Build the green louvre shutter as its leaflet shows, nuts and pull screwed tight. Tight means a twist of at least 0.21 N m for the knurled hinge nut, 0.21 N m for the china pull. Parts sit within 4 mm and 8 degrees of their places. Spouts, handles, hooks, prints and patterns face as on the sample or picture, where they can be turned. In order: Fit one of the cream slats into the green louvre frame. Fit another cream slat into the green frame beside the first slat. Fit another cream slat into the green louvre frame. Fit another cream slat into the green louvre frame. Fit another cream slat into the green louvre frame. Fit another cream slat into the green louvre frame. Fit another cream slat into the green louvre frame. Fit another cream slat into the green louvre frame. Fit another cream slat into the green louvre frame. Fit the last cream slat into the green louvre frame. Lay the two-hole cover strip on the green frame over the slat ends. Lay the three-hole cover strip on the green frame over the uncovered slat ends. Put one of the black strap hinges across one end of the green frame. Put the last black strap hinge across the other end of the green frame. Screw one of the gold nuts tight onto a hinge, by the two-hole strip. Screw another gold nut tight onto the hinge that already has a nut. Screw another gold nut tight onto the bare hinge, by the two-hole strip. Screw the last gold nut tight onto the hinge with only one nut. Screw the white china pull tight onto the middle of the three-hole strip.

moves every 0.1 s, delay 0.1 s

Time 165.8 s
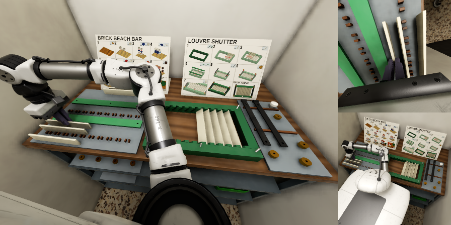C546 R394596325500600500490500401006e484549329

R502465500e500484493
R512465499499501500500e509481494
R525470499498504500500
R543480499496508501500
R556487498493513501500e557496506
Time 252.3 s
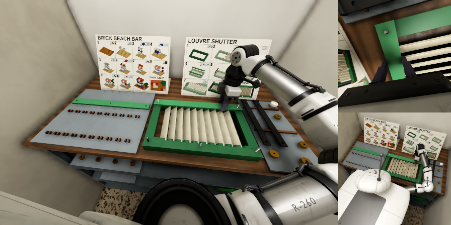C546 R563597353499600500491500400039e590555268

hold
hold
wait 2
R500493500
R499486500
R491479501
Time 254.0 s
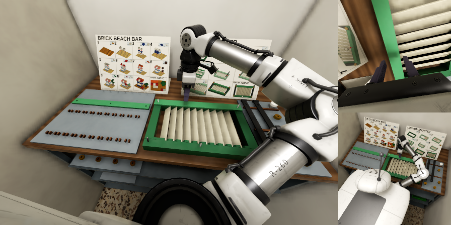C546 R516584356500600500491500400047e576542290

R433500506e466501542
R433500506e460492537
R433500505e458500539
R433502506e455508540
R434504506500501500500
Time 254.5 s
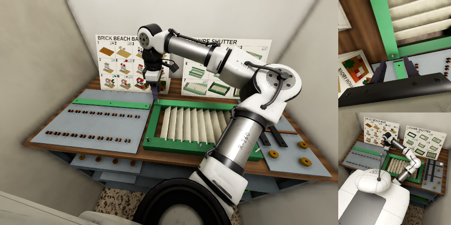C546 R482584359500600500491500400047e558541311

R440506505
R449507504
R465508503e474501512
R479506502
R491503501
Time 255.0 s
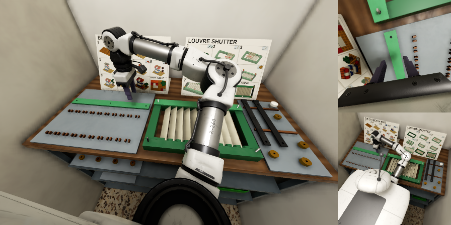C546 R455587360501600499490499400047e536544324

hold
hold
hold
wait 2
R500506500
R499513499
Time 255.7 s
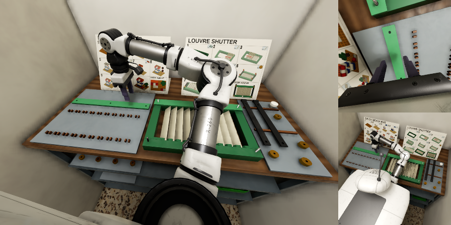C546 R452588361500600500490500400047e534544325

R499523499
R499528499e505511503
R500526500e504509502
R500519500501500501500
R500514500
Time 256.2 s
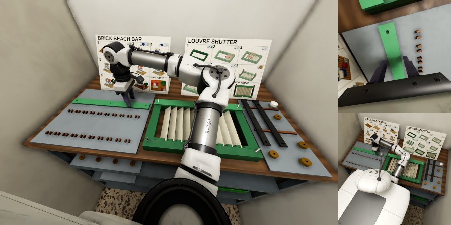C546 R452599360500600500490500400047e536549327

R500511500
hold
R499503500
hold
hold
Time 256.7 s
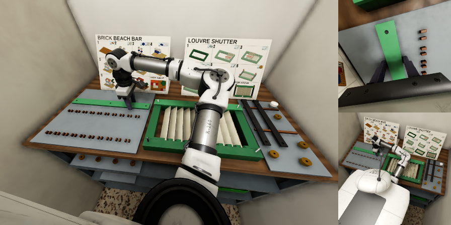C546 R452603360500600500490500400047e536551327

hold
R501500500500500500460
R501500500500500500460
R500500500500500500460
R499499500500500500460
R500499500500500500490
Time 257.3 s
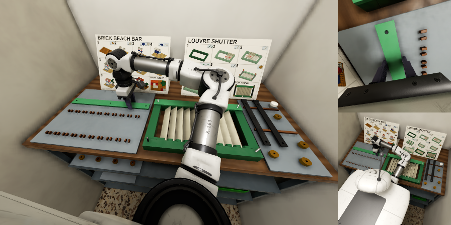C546 R452603360500600500490500400039e537551327

R500500500500500500490
R500500500500500500490
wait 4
R500493500
R500484500
R500469500e496485496
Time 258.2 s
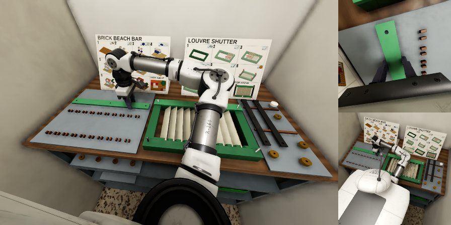C546 R452601360500600500490500400039e536550327

R501459499e497480493
R507458495e502480491
R516466491e512485488
R530480484e527491483
R541491476e541497478
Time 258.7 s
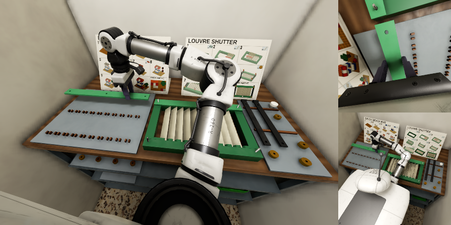C546 R455585359500600501490501400039e537542323

R549497472499500501500e549502473
R551499470e550504469
R552501470e548507466
R552501470e546509463
R552500470e545512460
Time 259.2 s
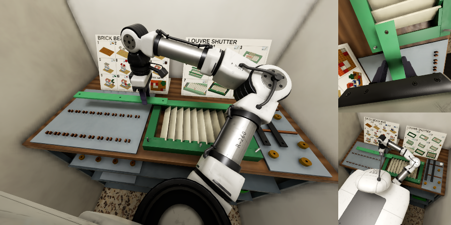C546 R481583344499600500490500400039e565544305

R552500470e542514458
R552500470e540516455
R552500470500500501500e537517450
R552500470e533508440
R552500470e528504435
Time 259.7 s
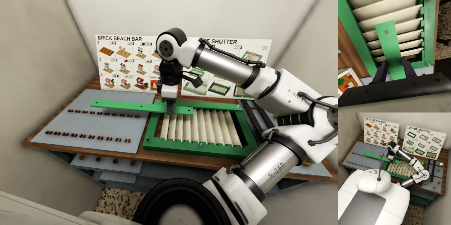C546 R507583329498600501490501400039e584550281

R552500470499500500500e521498430
R552500470e515498427
R552500470e508497426
R552500470e502498426
R552501470500500501500e496499428
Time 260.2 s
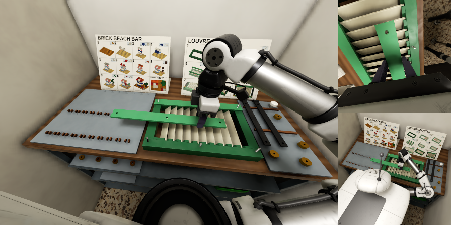C546 R533583314498600500491500400039e591550245

R550502470e491501435
R545506473e488501442
R539509477e488503455
R527510485e493506472
R516510491e497508486
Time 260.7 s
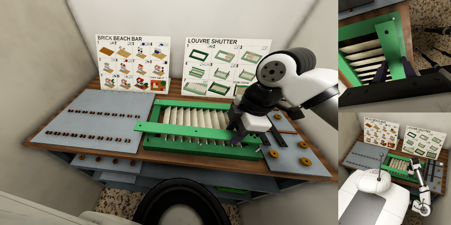C546 R556586302497600500491500400039e587552218

R506507497
hold
hold
R499501498
R499502495
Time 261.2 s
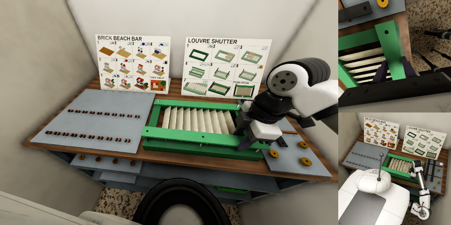C546 R558588300497600500491500400039e587553216

R499502494e496498493
R499502494e494494492
Re496495495
R499501499
hold
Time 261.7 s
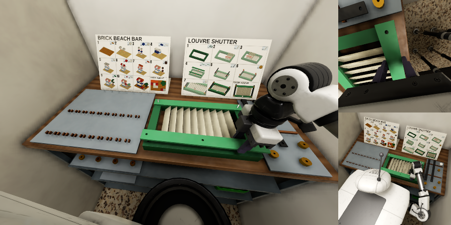C546 R558589298497600500491500400039e585552213

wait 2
R500500500
R500502499499500500500
R500504499
R500505500
R500505500
R500505500
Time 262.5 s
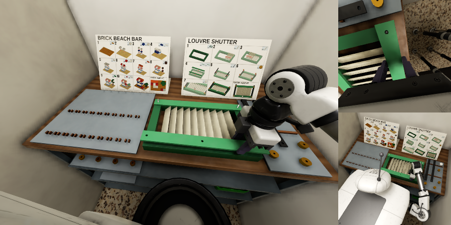C546 R558590298497600499491499400039e585553214

R500505500
R500505500
R500505500
R500505500
hold
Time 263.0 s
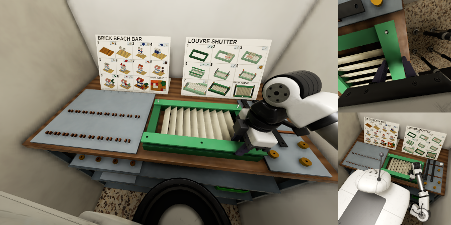C546 R558593298497600499491499400039e586555213

R500502500
hold
hold
hold
R500502500e499499499
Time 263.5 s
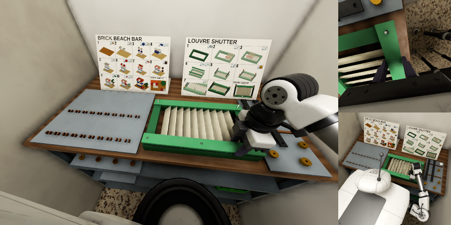C546 R558594298497600499491499400039e586555213

R500505500500500499500e499498499
R500507500500499498500e499499499
R500506501
R500504500
hold
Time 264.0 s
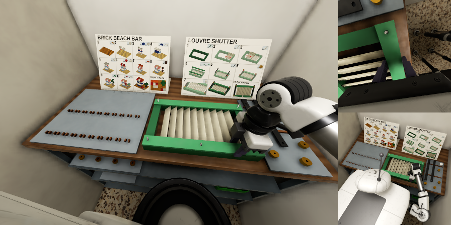C546 R558597298499600499491499400039e586554213

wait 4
R500500500500500500510
R500500500500500500508
hold
hold
hold
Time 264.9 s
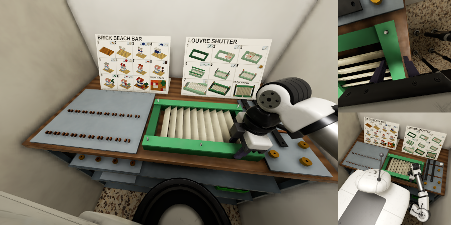C546 R558597298499600499491499400047e586554213

hold
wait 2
R499494500
R500488501
R505481504500503500500
R510478509500508500500
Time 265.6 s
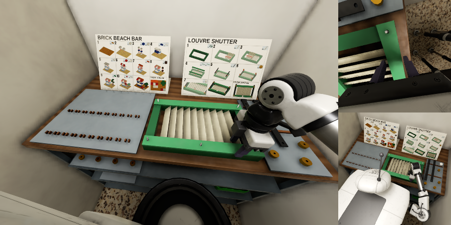C546 R559592298499600499490499401047e586553214

R514480514500517500500e496479508
R517484517500525500485e494475508
R519489518500530500500e495479510
R520492519500532500500e503494515
R521495519500532499500e505497516
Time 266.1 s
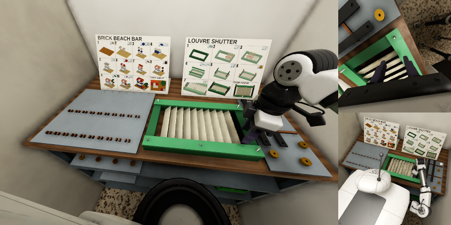C546 R566585306499600499455499411046e584544218

R521496520501532499500e506501517
R521498520501532499500e506502517
R521499520500532500500e504498517
R522499520500532500500e504499518
R521499520500532499500e505502519
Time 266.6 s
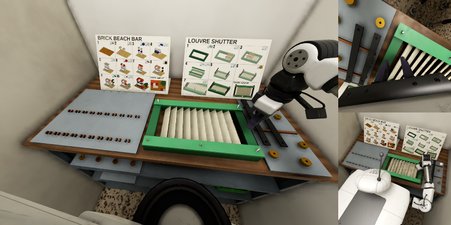C546 R578584317499600500411499454032e587544228

R521501520500532499500
R521500519500531500500
R520500518500528500500e504503518
R519500518500524500500e506508519
R516501516500515499500
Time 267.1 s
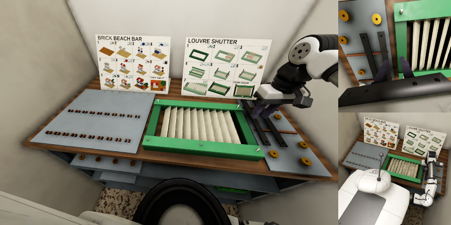C546 R587584326499600500400499500032e588544236

R512500511500508499500
R506500506
R503500502
hold
hold
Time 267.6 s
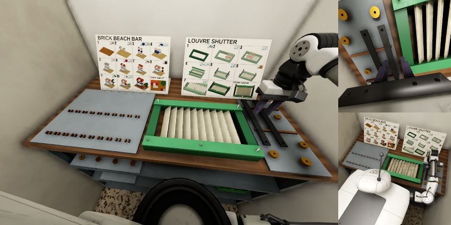C546 R591584330500600500401500511032e589546242

hold
B499497500
B500491500
B500486500
B500486500
hold
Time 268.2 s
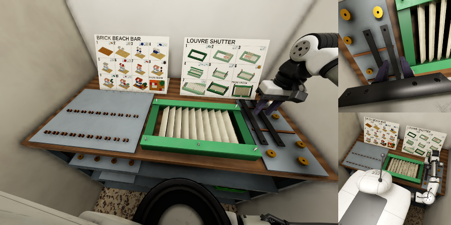C546 R591584330500600500401500510032e589546241

R499499500
hold
hold
hold
hold
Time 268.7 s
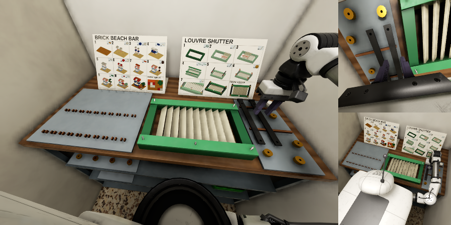C546 R591584330500600500401500510032e589546241

R500505500
R500511499
R501521499
R501527499
R501529499500499500500e504513495
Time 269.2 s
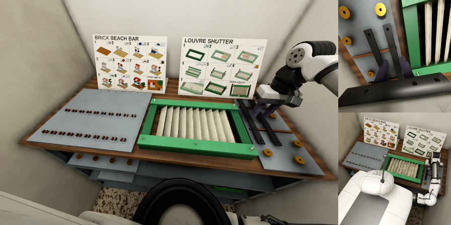C546 R591591330500600500401500510032e591550241

R501526499e503510495
R500521499e502507496
R500515500
R500512500
R500509500
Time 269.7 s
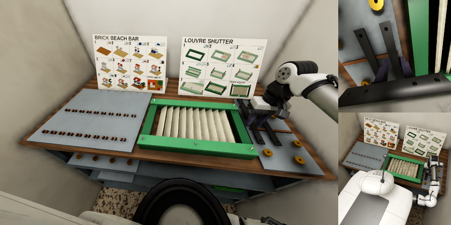C546 R592600329500600500400500510032e592553239

R500506500
hold
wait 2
R500499500500500500468
hold
R500500500
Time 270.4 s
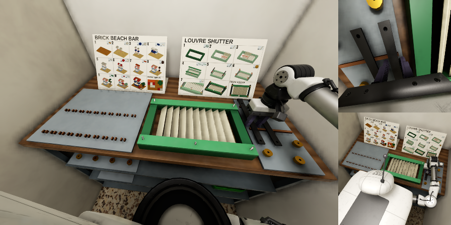C546 R592602329500600500400500510032e592554239

hold
hold
hold
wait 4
R500493500
R500485500
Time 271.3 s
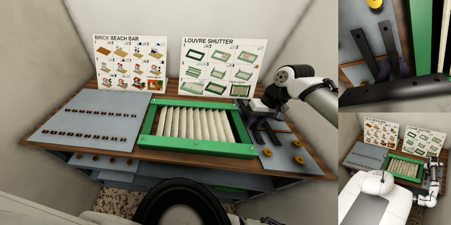C546 R592602329500600500400500510023e592554239

R500471500
R498461500e494482502
R489461500501500500500e493480502
R478470500e493481501
R463483500e495487500
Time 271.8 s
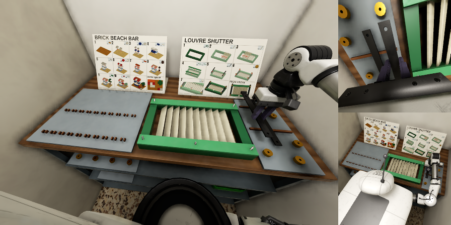C546 R589587329500600500400500510023e589546240

R451493499e496490501
R443499499e496490503
R442500499e500498508
R442499499501500501500e504507514
R442499499e502503518
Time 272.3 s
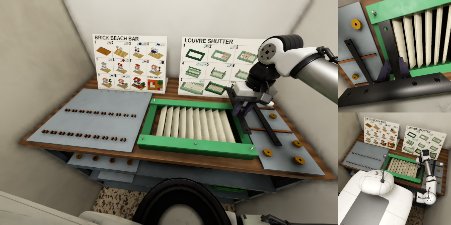C546 R566585328501600500400501510023e588543242

R442499499e497493519
R441499499e494488522
R441500500e498499531
R441499500e498502537
R442499499e497506543
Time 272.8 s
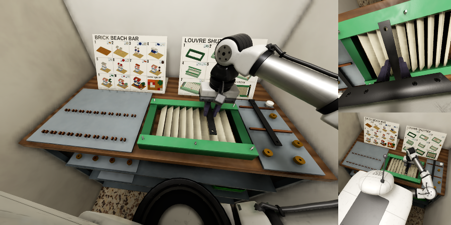C546 R537584327500600500400500510023e587541253

R442499499501500500500e492498542
R442500499e488498546
R442499499e484499550
R442500499501499501500e480506556
R443502500e475502553
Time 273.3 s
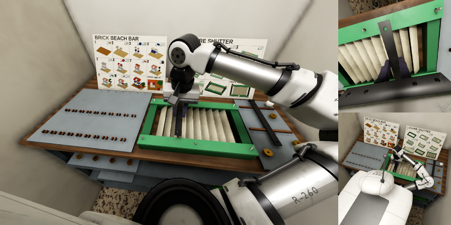C546 R505585326501600501400501510023e580542282

R448506499e474505549
R457508499e476505540
R471510500
R484509500
R494506500
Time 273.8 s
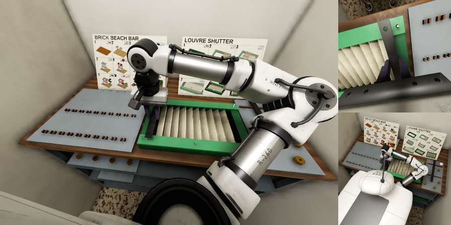C546 R484588325500600501400500509023e570543299

hold
hold
R500499500
hold
R498499500
R495500501
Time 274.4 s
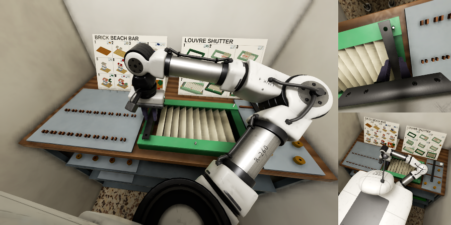C546 R483590326500600501400500509023e569543300

R492501501
R491501501501501500500e493503510
R492500501e495506510
hold
hold
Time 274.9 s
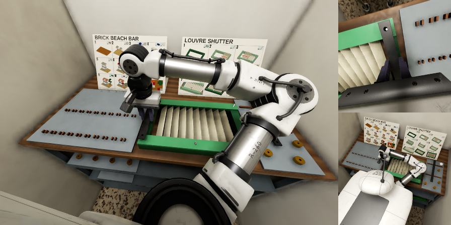C546 R479590326500600502401500510023e567544304

hold
R500500500
R500501500500499500500
R500502500
R500503500
R500504500
